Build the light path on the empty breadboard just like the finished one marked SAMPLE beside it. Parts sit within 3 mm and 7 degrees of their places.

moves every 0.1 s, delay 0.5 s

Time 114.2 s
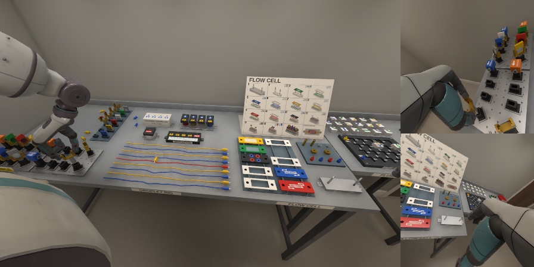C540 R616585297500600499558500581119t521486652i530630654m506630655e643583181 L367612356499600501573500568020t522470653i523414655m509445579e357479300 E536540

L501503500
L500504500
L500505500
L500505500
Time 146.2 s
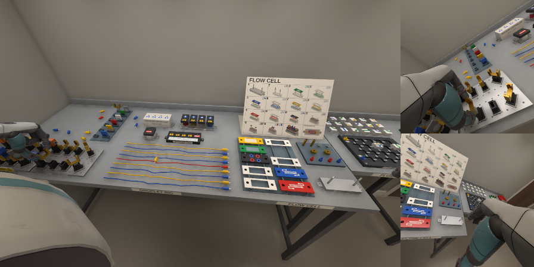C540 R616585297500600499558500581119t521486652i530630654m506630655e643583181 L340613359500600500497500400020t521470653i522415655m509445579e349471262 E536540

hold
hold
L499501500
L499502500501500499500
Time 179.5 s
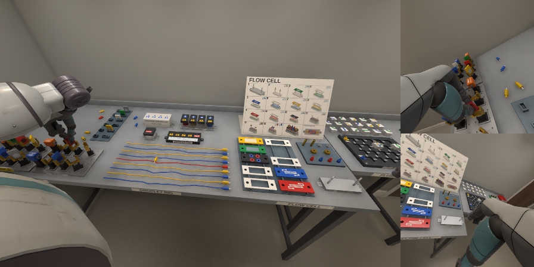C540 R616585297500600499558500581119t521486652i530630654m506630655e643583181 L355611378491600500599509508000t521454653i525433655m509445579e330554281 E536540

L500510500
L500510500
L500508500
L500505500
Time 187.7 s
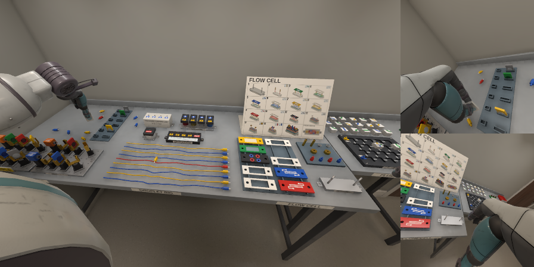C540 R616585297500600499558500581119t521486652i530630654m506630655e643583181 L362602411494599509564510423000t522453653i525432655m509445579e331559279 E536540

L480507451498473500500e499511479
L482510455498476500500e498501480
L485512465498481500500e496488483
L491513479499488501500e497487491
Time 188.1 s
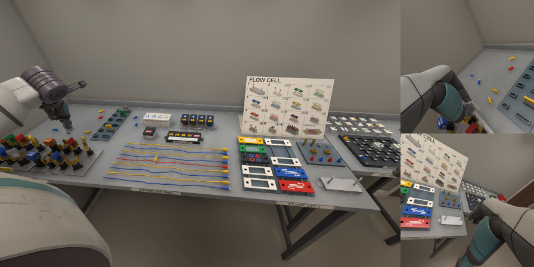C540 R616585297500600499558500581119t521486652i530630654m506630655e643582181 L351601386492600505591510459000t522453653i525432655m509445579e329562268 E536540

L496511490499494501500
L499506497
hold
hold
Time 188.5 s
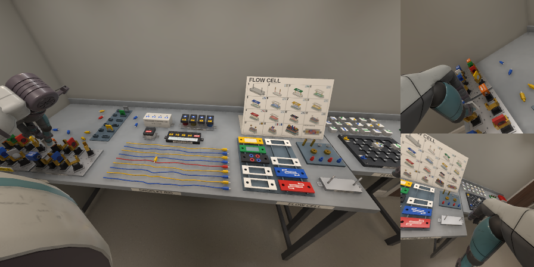C540 R616585297500600499558500581119t521486652i530630654m506630655e643583181 L343604365492600502600509496000t522453653i525432655m509445579e328565258 E536540

hold
L500502500499498502500e499492506
L501504500500497503500t502492498m500499499e498485507
L501505501500497502500e498488505
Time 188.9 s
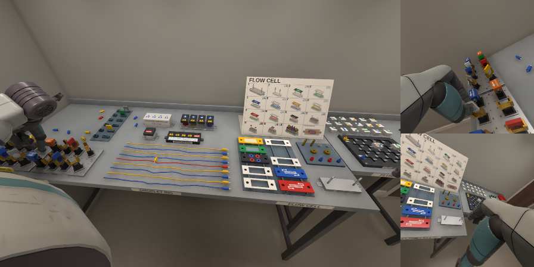C540 R616585297500600499558500581119t521486652i530630654m506630655e643583181 L340608359491600501599509507000t522453653i525432655m509445579e327563255 E536540

L500504500500499501500
L500505500
L500505500
hold
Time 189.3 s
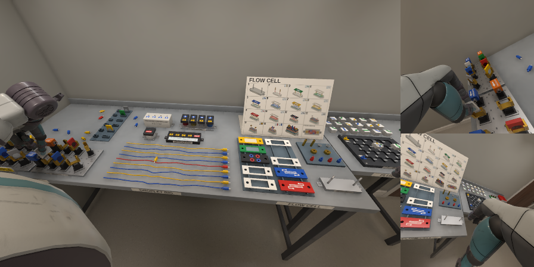C540 R616585297500600499558500581119t521486652i530630654m506630655e643583181 L340608359490599500599510508000t522453653i525432655m509445579e327561256 E536540

hold
hold
L500503500
L500507500
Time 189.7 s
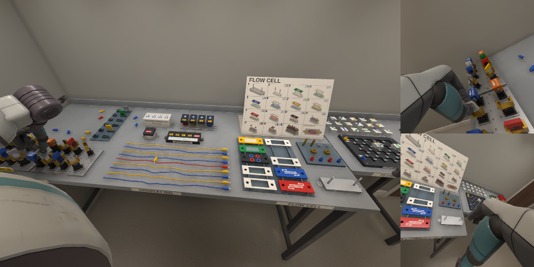C540 R616585297500600499558500581119t521486652i530630654m506630655e643583181 L340610359487599499599513510000t522453653i525432655m509444578e327558257 E536540

L499509500
L500509500
L500507500
L500505500
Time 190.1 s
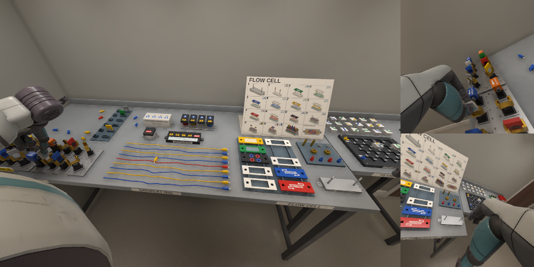C540 R616585297500600499558500581119t521486652i530630654m506630655e643583181 L340611359487599500599513510000t522453653i525432655m509444578e327558257 E536540

hold
hold
Lt501496499i500504499
Lt499500500i500501500
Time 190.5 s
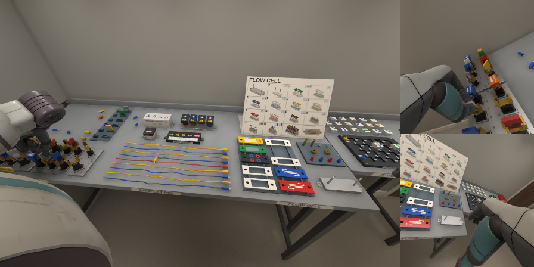C540 R616585297500600499558500581119t521486652i530630654m506630655e643583181 L340615359487599500599513510000t522453653i525432655m509444578e327559257 E536540

Lt500501500i500499500
hold
Lt500501500i500499500
Lt501501500i500499500
Lt501502500i500498500
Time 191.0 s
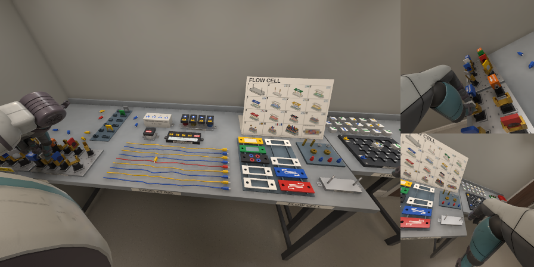C540 R616585297500600499558500581119t521486652i530630654m506630655e643583181 L340615359487599500599513510000t522453653i525431655m509444578e327559258 E536540

hold
Lt500501500m500500502
Li499499500m500501507
L500497500t499503500i499496500m500502509
L500491500t499504500i499496500m500502509
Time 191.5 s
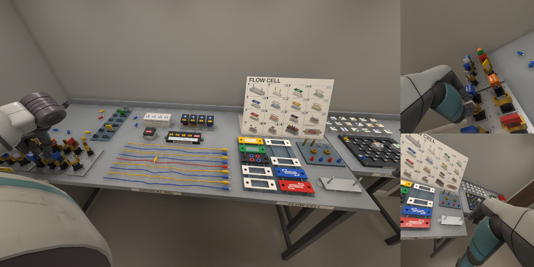C540 R616585297500600499558500581119t521486652i530630654m506630655e643583181 L340616359487599500599513510000t522455653i525429655m509444578e327559257 E536540

L502485504500502500500m500501507
L505482511500505500500t499503500i499497500m500501504e499493506
L509484524500511500500m500500503e500490515
L514490538500518500500t500501500m500499502e501490521
L517495547500522499500e502492524
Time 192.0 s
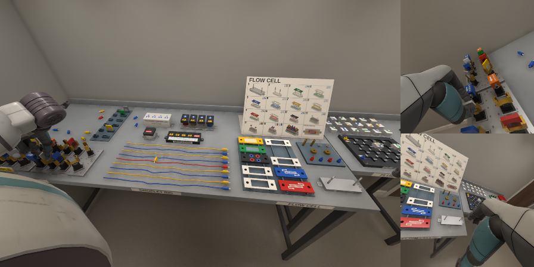C540 R616585297500600499558500581119t521486652i530630654m506630655e643583181 L340616359487599500599513510000t522456653i525428655m509445583e327559257 E536540

L519497551500524499500e504495526
L519498551501524499500e506508525
L519499551501524499500e506508524
L519499551501525500500
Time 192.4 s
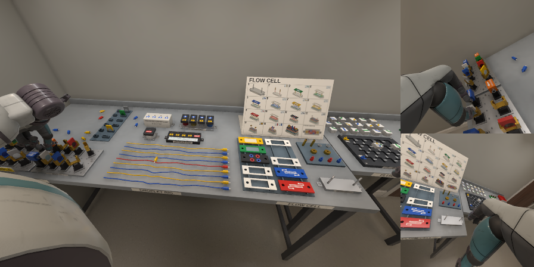C540 R616585297500600500558500581119t521486652i530630654m506630655e643583181 L342609364488599501599512502005t521461653i524423655m509447591e327557261 E536540

L520499552501525500500e506506522
L520500552501525499500e508509524
L519501552501525499500
L518501551501524499500
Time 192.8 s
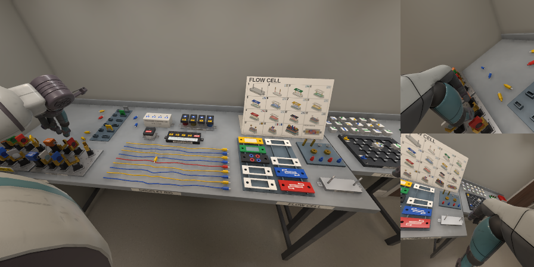C540 R616585297500600499558500581119t521486652i530630654m506630655e643583181 L350607385489599503595511469006t521461653i523422655m509446593e328556271 E536540

L518501552501524499500
L519503552501525499500e510489529
L519504551501525499500e511488529
L519506551501524499500e513489530
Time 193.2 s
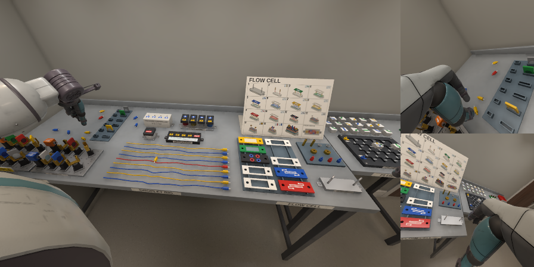C540 R616585297500600499558500581119t521486652i530630654m506630655e643583181 L357607404491599505581511442006t521461653i523422655m509446593e331558283 E536540

L518509551501524499500e516486534
L517514548501522499500
L515519543501520499500
L511521531502514499500
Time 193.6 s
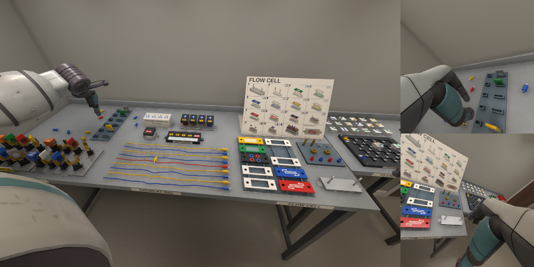C540 R616585297500600499558500581119t521486652i530630654m506630655e643583181 L367607428494600507552509415006t521461653i523422655m509446593e336555295 E536540

L505519516502507499500
L500514504501503500500
hold
hold
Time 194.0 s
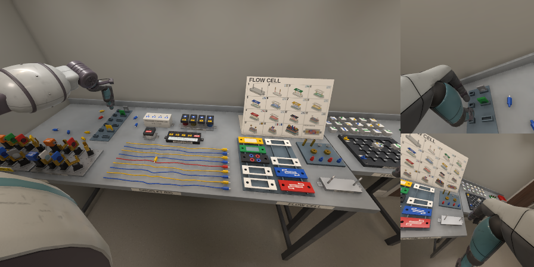C540 R616585297500600499558500581119t521486652i530630654m506630655e643583181 L375611449497600508520508402006t521461653i523422655m509446593e343549310 E536540

hold
hold
L501505500
L500510500
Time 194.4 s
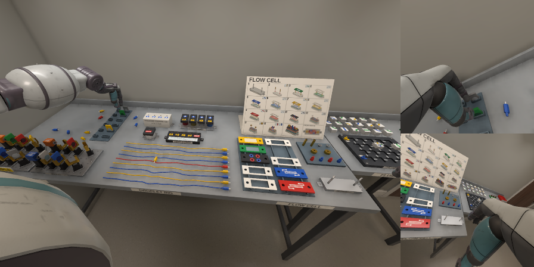C540 R616585297500600499558500581119t521486652i530630654m506630655e643582181 L378619458499600508506508401006t521461653i523422655m509446593e348546318 E536540

L500514500
L500516500t500499500i500502500
L500513500t500496500i501506500
L500509500
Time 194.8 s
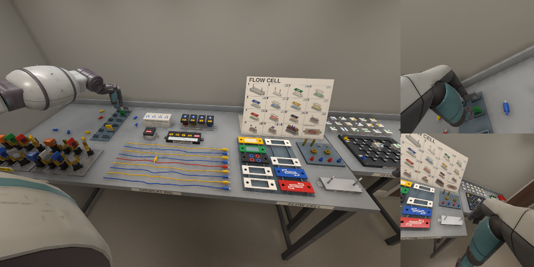C540 R616585297500600499558500581119t521486652i530630654m506630655e643583181 L378619458499600509506509401006t521461653i523422655m509446593e347546318 E536540

Lt500496500i501506500
Lt500497500i501506500
Lt500497500i501505500
Lt500497501i501506500
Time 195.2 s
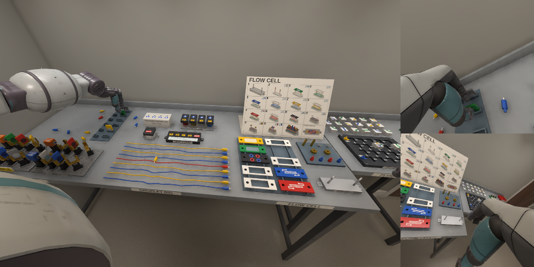C540 R616585297500600499558500581119t521486652i530630654m506630655e643583181 L378625458499600509506509401006t521461653i523423655m509446593e348546319 E536540

Lt500501500i500502499
L500494500t500497499i500505498m500500499
L500487500t501493497i501507497m500500496
L498475496500498500500t501490497i501509497
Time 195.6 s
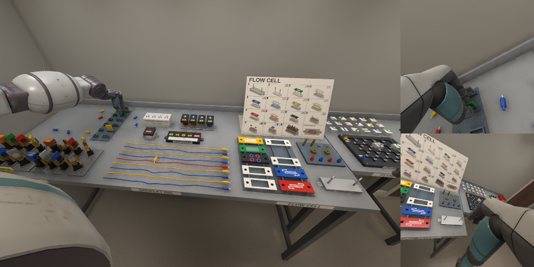C540 R616585297500600499558500581119t521486652i530630654m506630655e643583181 L378627458499600509506509401000t522456653i525430655m509446593e349546319 E536540

L495467489500494500500m500500496
L490466475500486499500m500500496
L484470463500479500500m500500496e481509469
L480478454500474500500m500500496
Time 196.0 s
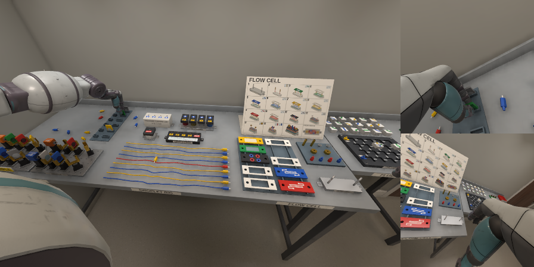C540 R616585297500600499558500581119t521486652i530630654m506630655e643583181 L378626458499600509506509401000t522457653i525433655m509445593e348546319 E536540

L478485450499471500500
L478491449499470500500m500500496
L478495449499469501500e489508474
L477499449498469501500m500500496e491506477
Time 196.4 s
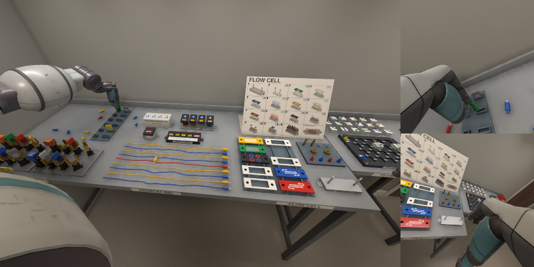C540 R616585297500600499558500581119t521486652i530630654m506630655e643583181 L376614453499600509516509402000t522455653i525434655m509445587e344549312 E536540

L477500448498469500500e493507480
L477501448498469500500m500499498e494505482
L477502448498470501500e495506483
L477501449498470501500e495506482
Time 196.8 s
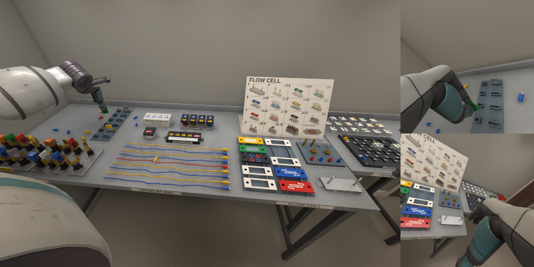C540 R616585297500600499558500581119t521486652i530630654m506630655e643583181 L366606433496600509553510416000t521455653i525434655m509445583e337554298 E536540

L478502449498469500500e496508483
L479503451498471500500e497509484
L480504456498474501500e497509484
L486505468498481501500e498506489
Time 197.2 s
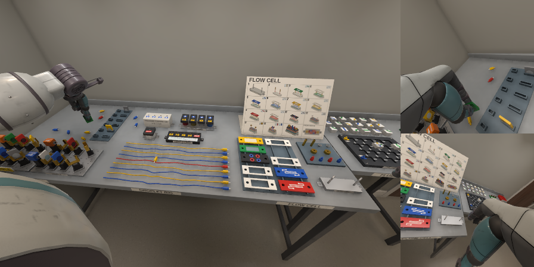C540 R616585297500600499558501581119t521486652i530630654m506630655e643583181 L356606411493600506585509447000t521455653i525434655m509445579e333558288 E536540

L492506482498488500500e499502495
L497505492
L499502498
hold
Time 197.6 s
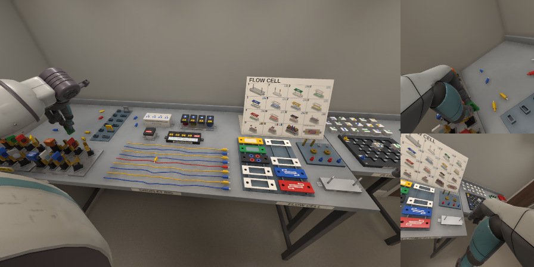C540 R616585297500600499558500581119t521486652i530630654m506630655e643583181 L347606389492600503599509487000t521455653i525434655m509444579e331562279 E536540

hold
L499500500499500500500
L498501500498500499500
hold
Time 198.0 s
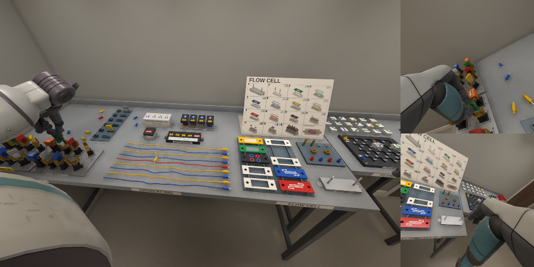C540 R616585297500600500558500581119t521486652i530630654m506630655e643583181 L343608380491600501599509507000t521455653i525434655m509444579e331564275 E536540

L499501501499500499500
L499503500
L499505500
L500505500
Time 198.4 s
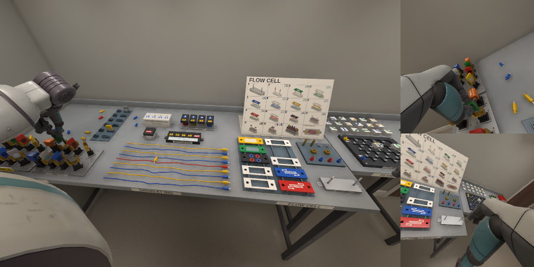C540 R616585297500600499558500581119t521486652i530630654m506630655e643583181 L342608380491600499599509506000t521455653i525434655m509444579e331564276 E536540

L500505500
hold
hold
hold
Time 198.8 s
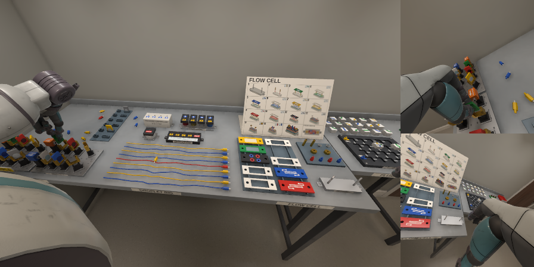C540 R616585297500600499558500581119t521486652i530630654m506630655e643583181 L342609380493600497600508506000t521455653i525434655m509444579e331564276 E536540

L500504500
L500508500
L500511500
L499511500
